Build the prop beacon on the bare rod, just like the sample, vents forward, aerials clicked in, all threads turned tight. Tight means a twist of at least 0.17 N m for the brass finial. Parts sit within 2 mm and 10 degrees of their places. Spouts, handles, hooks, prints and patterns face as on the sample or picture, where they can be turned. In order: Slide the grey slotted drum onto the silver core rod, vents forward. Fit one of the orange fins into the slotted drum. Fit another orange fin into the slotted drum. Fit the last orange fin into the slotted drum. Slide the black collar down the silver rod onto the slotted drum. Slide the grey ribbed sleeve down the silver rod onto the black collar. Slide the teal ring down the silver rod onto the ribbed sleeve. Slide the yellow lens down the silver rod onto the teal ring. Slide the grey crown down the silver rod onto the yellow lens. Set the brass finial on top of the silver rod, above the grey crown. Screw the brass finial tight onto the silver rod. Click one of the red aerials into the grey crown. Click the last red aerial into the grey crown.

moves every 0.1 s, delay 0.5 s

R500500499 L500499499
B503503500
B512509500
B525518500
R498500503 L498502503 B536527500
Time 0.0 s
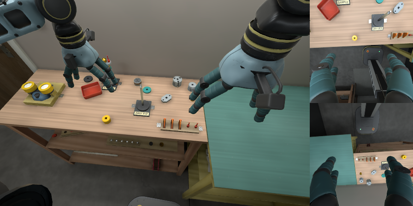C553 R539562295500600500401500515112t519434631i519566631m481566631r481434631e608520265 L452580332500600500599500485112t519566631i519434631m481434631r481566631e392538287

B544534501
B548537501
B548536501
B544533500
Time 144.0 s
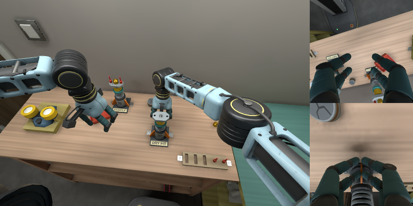C553 R509648340498597478600500491001t518489628i519507627m481508627r481491627e551572290 L456606312500600500407500538046t519531631i519469631m481469631r481531631e387547281

Rm500498499r500502499
hold
hold
R500499498t500505500i500496500m500495500r500505500
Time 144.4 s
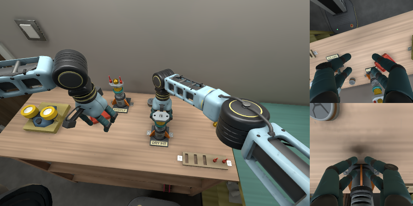C553 R509649339498597478600500491016t518483631i519516631m481519632r481481632e551572290 L456606312500600500407500538046t519531631i519469631m481469631r481531631e387547281

hold
Rt500505500i500496500m500495500r500505500
Rt500505500i500496500m500495500r500505500
Rt500505500i500496500m500495500r500505500
Rt500505500i500496500m500495500r500505500
Rt500505500i500496500m500495500r500505500
Ri500496500m500499500r500501500
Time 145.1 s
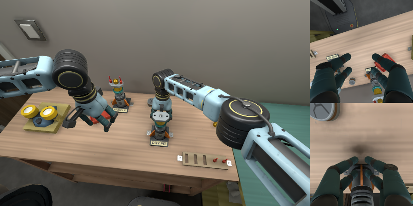C553 R509649339498597478600500491010t518488631i519514631m481514631r481486631e550572290 L456606312500600500407500538046t519531631i519469631m481469631r481531631e387547281

Ri500495500m500500499r500500499
Rt500503498i500496498m500494497r500506497
Rt500504498i500496497m500492497r500507497
Rm500493498r500507498
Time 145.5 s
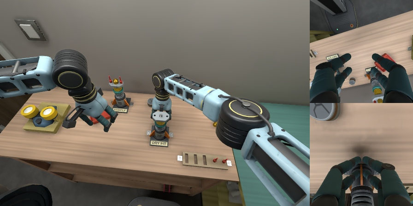C553 R509649339498597478600500491000t518493631i519509631m481509631r481491631e550572290 L456606312500600500407500538046t519531631i519469631m481469631r481531631e387547281

Rt500501499i500498498m500496498r500504498
Rt500491500i500506500m500505499r500495499
Rt500481501i500515501m500515500r500485500
Rt500480500i500518501m500518500r500482500
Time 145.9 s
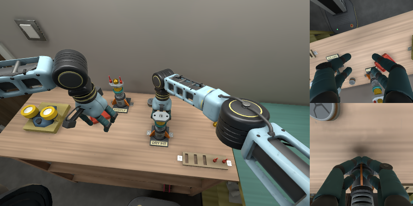C553 R509649339498597478600500491000t518495631i519508631m481508631r481491631e550572290 L456606312500600500407500538046t519531631i519469631m481469631r481531631e387547281

Rt500486500
hold
Rm500503500r500497500
hold
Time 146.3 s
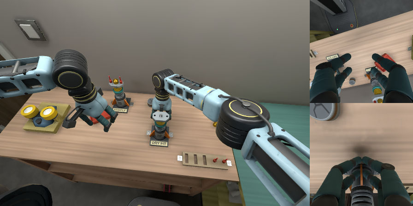C553 R509649339498597478600500491010t518487631i519514631m481513631r481487631e550572290 L456606312500600500407500538046t519531631i519469631m481469631r481531631e387547281

R501495499
R501488501e500491502
R502481503
R502476504
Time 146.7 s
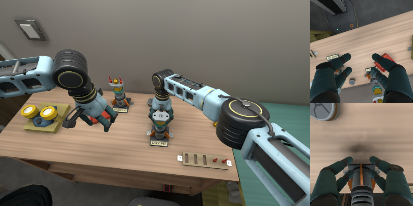C553 R509649339498597478600500491038t518473631i519527631m481527631r481473631e550572290 L456606312500600500407500538046t519531631i519469631m481469631r481531631e387547281

R502477503
R501481502
R501487500
R501492500
hold
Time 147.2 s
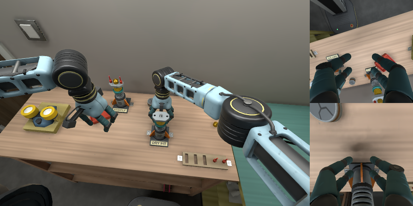C553 R509644341498598478600500491038t518473631i519527631m481527631r481473631e551569291 L456606312500600500407500538046t519531631i519469631m481469631r481531631e387547281

hold
hold
hold
hold
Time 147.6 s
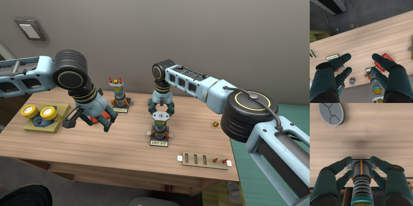C553 R509639342498597478600500491038t518473631i519527631m481527631r481473631e552566292 L456606312500600500407500538046t519531631i519469631m481469631r481531631e387547281

hold
R509499499501492501500
R518498501501483501500
R532498503502469501500
R542498505503459500500
R550499508504450501500e534492502
R553499510504446501500e537491500
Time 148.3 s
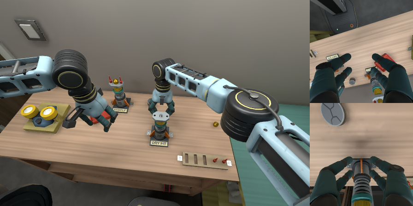C553 R510638342498597478600500492038t518473631i519527631m481527631r481473631e553566292 L456606312500600500407500538046t519531631i519469631m481469631r481531631e387547281

R554498511504444502500e539491499
R553498512503444503500e538492496
R553498513502444503500
R552499513502444504500
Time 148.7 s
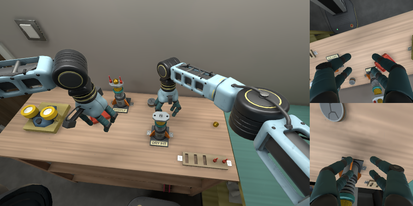C553 R522638344506598482594500534038t518473631i519527631m481527631r481473631e562565293 L456606312500600500407500538046t519531631i519469631m481469631r481531631e387547281

R551499510501443504500
R549498506501442504500
R545498500500442504500e537494486
R542498493500442504500e539494482
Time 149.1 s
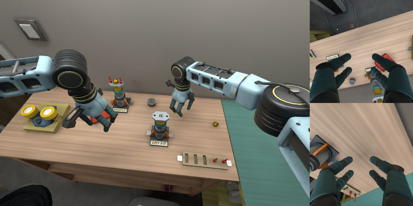C553 R538638348511599491560500580038t518473631i519527631m481527631r481473631e575562292 L456606312500600500407500538046t519531631i519469631m481469631r481531631e386546280

R539499487499443504500e537494481
R537499482498443503500
R535499479497444503500
R532500478497445503500
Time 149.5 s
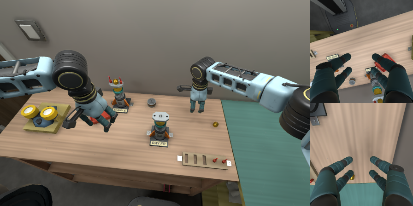C553 R556638352509600501489500599038t518473631i519527631m481527631r481473631e588561288 L456607312500600500407500538046t519531631i519469631m481469631r481531631e386547280

R528505480496451502500
R523510483497460501500
R514514488498474500500
R507516493499486500500e500504499
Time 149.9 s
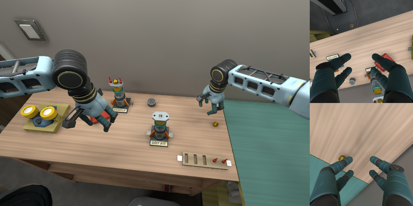C553 R569637347503600503430500571038t518473631i519527631m481527631r481473631e601559281 L456606312500600500407500538046t519531631i519469631m481469631r481531631e386547280

R503512497
R501507498
hold
R499501499500500500500
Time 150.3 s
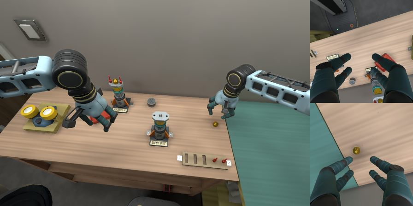C553 R576639342500600501405499532038t518473631i519527631m481527631r481473631e607560275 L456606312500600500407500538046t519531631i519469631m481469631r481531631e386547281

R500500499
hold
hold
hold
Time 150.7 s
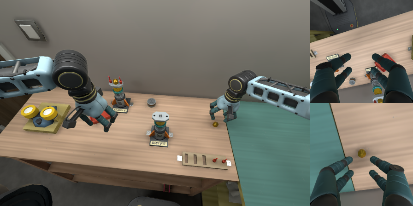C553 R577644341500600500403500525038t518473631i519527631m481527631r481473631e607561275 L456607312500600500407500538046t519531631i519469631m481469631r481531631e386547281

hold
R499499499
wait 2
R499507500
R499514500
R499522500
R500523500
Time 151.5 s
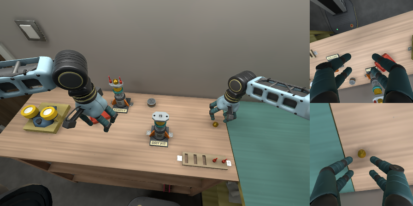C553 R577644341500600500403500525038t518473631i519527631m481527631r481473631e607561276 L456607312500600500407500538046t519531631i519469631m481469631r481531631e386547281

R500521499
R500515499
R500509498
hold
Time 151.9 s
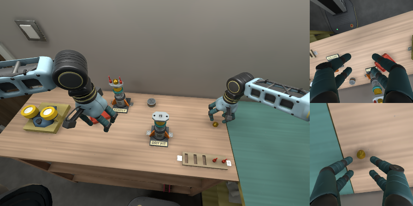C553 R577649342500600500403500525038t518473631i519527631m481527631r481473631e606563276 L456607312500600500407500538046t519531631i519469631m481469631r481531631e386547281

R500501499
hold
hold
hold
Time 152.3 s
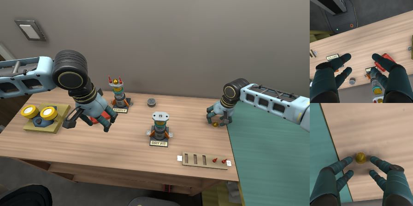C553 R577654341500600500403500524038t518473631i519527631m481527631r481473631e604566277 L456607312500600500407500538046t519531631i519469631m481469631r481531631e386547281

hold
Rt500512500i500488500m500488500r500512500
hold
Rt500506500i500494500m500494500r500506500
Rt500504498i500493498m500494498r500506498
Rt500508497i500487495m500490496r500510496
Rt500511496i500482493m500485494r500515494
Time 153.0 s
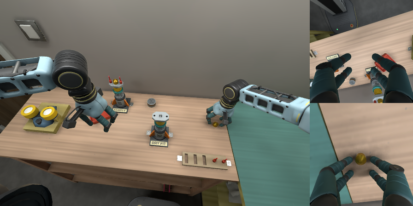C553 R577654342500600500403500525033t518476631i519525631m481525631r481475631e604567277 L456607312500600500407500538046t519531631i519469631m481469631r481531631e386547281

R499494499500499500500
R497484498500497500500t500511496i500482493m500492497r500508497
R490473498500489500500
R480465496500477500500t500510497i500485495m500498500r500502500
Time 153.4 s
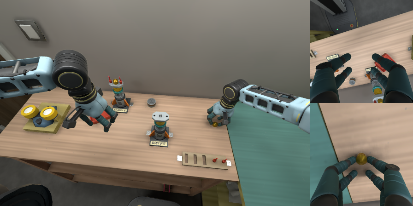C553 R577654342500600500403500525020t518482631i519519631m481516630r481484630e604567277 L456607312500600500407500538046t519531631i519469631m481469631r481531631e386547281

R469462495500465500500t500508497i500487495m500499500r500501500e499481505
R461462493500457500500t500509497i500485495m500497499r500502499e495481508
R456463491500453500500t500510497i500483494m500495498r500504498e491482511
R455464490500451500500t500511496i500482493r500505497
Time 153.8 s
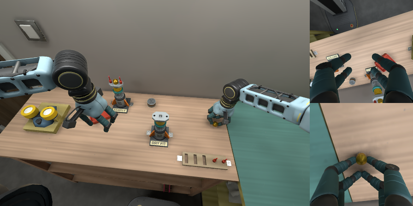C553 R576650341500600500402500521019t518483631i519518631m481506627r481494627e605565277 L456607312500600500407500538046t519531631i519469631m481469631r481531631e386547281

R456464488500450500500r500505498
R457463488500450500500
R457464487499450500500
R457465486499450500500e484485512
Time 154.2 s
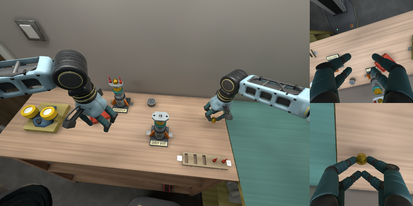C553 R564638340500600500403500476019t518483631i519518631m481506628r481493627e604558279 L456606312500600500407500538046t519531631i519469631m481469631r481531631e386547281

R457467484499450500500e482485512
R457470484500450500500e482485511
R455474483500450500500
R454478482500450500500
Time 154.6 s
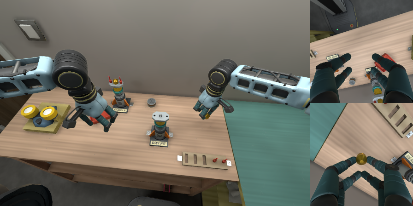C553 R551627337500600501427500431019t518483631i519518631m481506627r481494627e601554282 L456607312500600500407500538046t519531631i519469631m481469631r481531631e386547281

R454480482500450500500
R454483482500450500500
R455485483500451501500e470493512
R456486483500451501500
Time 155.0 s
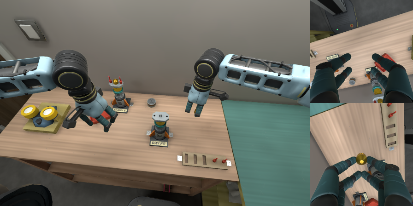C553 R536616332500600500478500402019t518483631i519518631m481506628r481494627e595549285 L456606312500600500407500538046t519531631i519469631m481469631r481531631e386547281

R460489485500455501500
R466496487500461500500
R476504490500471500500
R487510494500483500500
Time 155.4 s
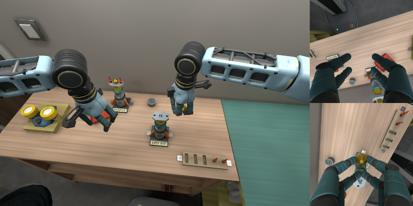C553 R518609326501600500543500410019t518483631i519518631m481506628r481494627e586546290 L456606312500600500407500538046t519531631i519469631m481469631r481531631e386546281

R495511497500492501500
R500508498t500509497i500484494m500498499r500502499
R501505498t500506499i500489497m500502501r500498501
Rt500505499i500491497m500504501r500496501
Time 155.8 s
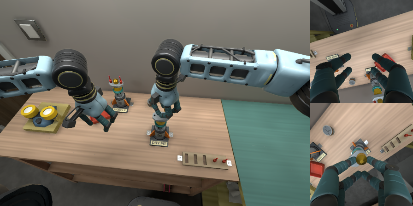C553 R506607321501600500580500439019t518483631i519518631m481506628r481494627e577546293 L456606312500600500407500538046t519531631i519469631m481469631r481531631e387547281

R501500499
hold
hold
hold
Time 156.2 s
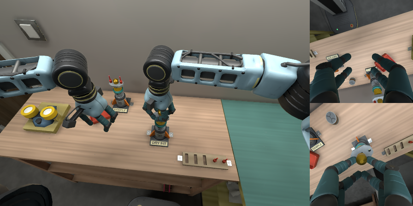C553 R505610321500600500584500445019t518483631i519518631m481507628r481493627e576548293 L456606312500600500407500538046t519531631i519469631m481469631r481531631e386547281

hold
hold
hold
R502499499
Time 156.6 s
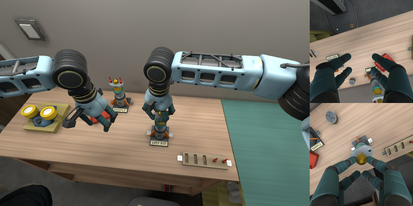C553 R505610321500600500584500445020t518482631i519518631m481510629r481490628e576548293 L456606312500600500407500538046t519531631i519469631m481469631r481531631e386547281

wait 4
R501501498
R501503498501500499500
R501505498
R501506499
R500506499
R501506499
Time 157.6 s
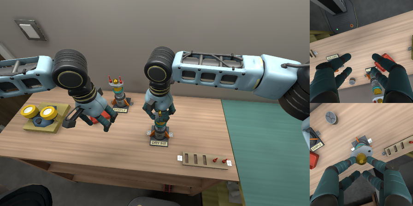C553 R505610321500600500584500445020t518482631i519518631m481510629r481490628e576548293 L456606312500600500407500538046t519531631i519469631m481469631r481531631e386547281

R501505498
hold
R501501499t500507498i500490497m500498500r500502500
Rt500508497i500488496m500497499r500503499
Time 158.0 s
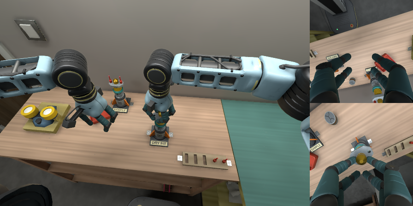C553 R505612321501600501584500445020t518482631i519518631m481510629r481490628e576549293 L456606312500600500407500538046t519531631i519469631m481469631r481531631e386547281

R501499499t500510497i500486495m500494498r500505498
hold
Rt500509497m500497499
hold
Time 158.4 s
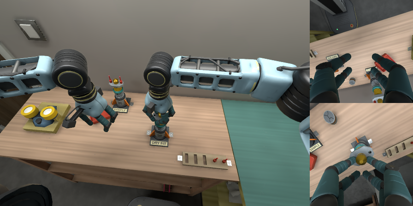C553 R505613321501600501584500445019t518482631i519518631m481510629r481490628e576549293 L456606312500600500407500538046t519531631i519469631m481469631r481531631e387547281

hold
hold
R499500501500516500500
R497500503500533500500
R496500506500552500500
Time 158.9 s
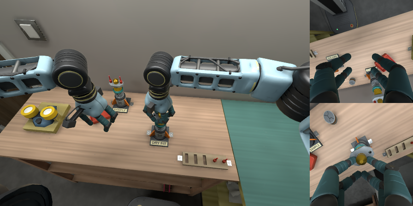C553 R505613321501600501584500445019t518483631i519518631m481506628r481493627e576549293 L456606312500600500407500538046t519531631i519469631m481469631r481531631e387547281

R496500508501564500500t500510497i500485495m500497499r500503499e490501502
R498500510501571500500t500511496i500483494m500496498r500505498e493500501
R500500511501574500500i500482493m500495498e493498501
R502500511500574501500r500505498e495500501
R505500510500574501500e496499501
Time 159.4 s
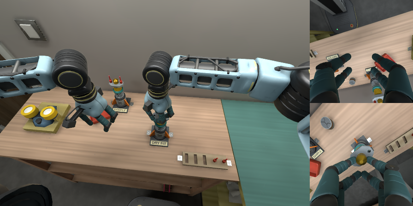C553 R504613322501600500556499417019t518483631i519518631m481506628r481493627e574550293 L456606312500600500407500538046t519531631i519469631m481469631r481531631e387547281

R507500509500574501500
R509500508500574500500
R511500506500575500500e505499499
R513500503501575500500e507498499
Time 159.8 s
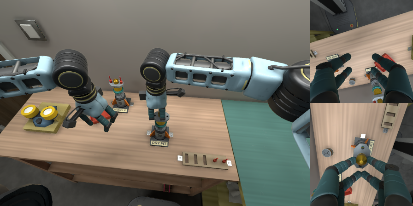C553 R503613326501600500485500401018t518483631i519518631m481506628r481493627e572550294 L456606312500600500407500538046t519531631i519469631m481469631r481531631e387547281

R513500501501574500500e510498498
R513500498500574500500e510499498
R513500496500574500500e512499497
R512500493500574500500e512498497
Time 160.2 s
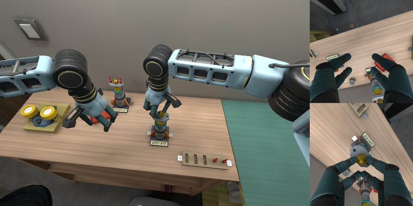C553 R505613329500600499415500448018t518483631i519518631m481506628r481493627e573550294 L456606312500600500407500538046t519531631i519469631m481469631r481531631e387546281

R511500491500575500500e511496497
R509500489500575500500
R506500488500575500500
R504500487500574500500
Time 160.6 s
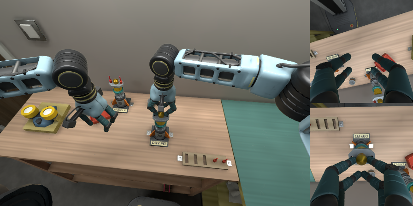C553 R510613329500600499409500542018t518483631i519518631m481506628r481493627e576549293 L456606312500600500407500538046t519531631i519469631m481469631r481531631e386546281

R501500487500574500500e505495498
R499500487500574501500
R496500488500575500500
R494500489500575500500
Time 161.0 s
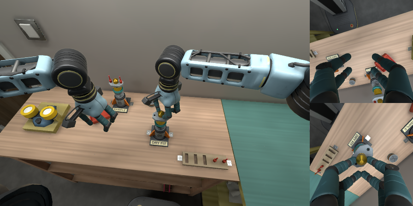C553 R512613327500600500463500593018t518483631i519518631m481506628r481493627e580547292 L456606312500600500407500538046t519531631i519469631m481469631r481531631e386546281

R492500491500575500500e493497502
R491500493500572500500e492496502
R491500495500562501500e492496502
R493500497500549500500
